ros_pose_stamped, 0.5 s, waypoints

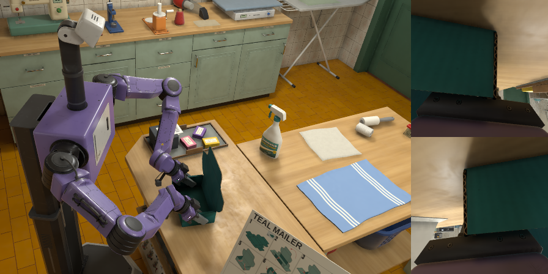R 527 -62 878, 66 20 -73, -33 94 -4, 14. L 461 137 879, 65 24 -72, -31 95 3, 14. Base. Camera 495 -1104 2111, 0 79 -62, 99 7 9
right_pose: {position: {x: 0.5270, y: -0.0623, z: 0.8780}, orientation: {x: -0.164, y: 0.914, z: 0.046, w: 0.367}}
right_gripper: {position: 0.0142}
left_pose: {position: {x: 0.4610, y: 0.1372, z: 0.8785}, orientation: {x: -0.143, y: 0.917, z: 0.073, w: 0.364}}
left_gripper: {position: 0.0142}
base: {forward: 0.0000, left: 0.0000, turn_left: 0.000}

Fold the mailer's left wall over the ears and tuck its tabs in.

right_pose: {position: {x: 0.5288, y: -0.0601, z: 0.8820}, orientation: {x: -0.164, y: 0.909, z: 0.046, w: 0.381}}
right_gripper: {position: 0.0462}
left_pose: {position: {x: 0.4648, y: 0.1395, z: 0.8825}, orientation: {x: -0.142, y: 0.914, z: 0.078, w: 0.373}}
left_gripper: {position: 0.0464}
base: {forward: 0.0002, left: 0.0000, turn_left: 0.000}
